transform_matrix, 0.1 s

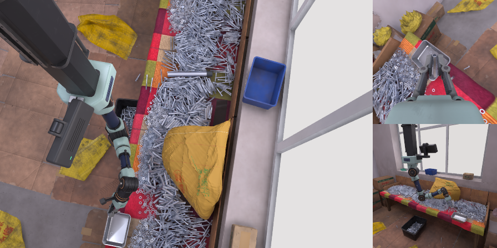R 484 83 162, 67 -37 -65, -68 -65 -34, 11. Base. Camera 339 441 1835, -22 -4 -97, -18 98 0
matrix: 0.292 -0.681 0.671 0.484 -0.670 -0.647 -0.365 0.083 0.683 -0.343 -0.645 0.162; gripper: 0.011
base: 0.000 0.000 0.000

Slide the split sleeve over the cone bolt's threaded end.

matrix: 0.279 -0.581 0.764 0.477 -0.564 -0.743 -0.359 0.086 0.777 -0.331 -0.535 0.166; gripper: 0.000
